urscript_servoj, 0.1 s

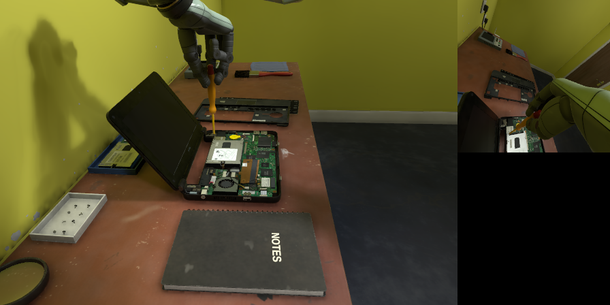R joints -74 34 62 -41 -108 98, 371 513 166, 5 -7 -100, 83 -55 8, 3, tips 20 45 148, 31 66 150, 8 69 150, -14 52 67. Torso joints 736. Camera -289 379 359, 86 13 -49, 13 -99 -4
servoj([-1.2895, 0.5983, 1.0837, -0.7134, -1.8774, 1.7062])
rq_move(247)
set_thumb([0.020, 0.045, 0.148])
set_index([0.031, 0.066, 0.150])
set_middle([0.008, 0.069, 0.150])
set_ring([-0.014, 0.052, 0.067])
set_torso([0.736])

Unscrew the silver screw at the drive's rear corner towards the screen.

servoj([-1.2891, 0.5957, 1.0786, -0.7121, -1.8709, 1.7098])
rq_move(255)
set_thumb([0.021, 0.061, 0.143])
set_index([0.029, 0.058, 0.147])
set_middle([0.008, 0.059, 0.145])
set_ring([-0.014, 0.051, 0.068])
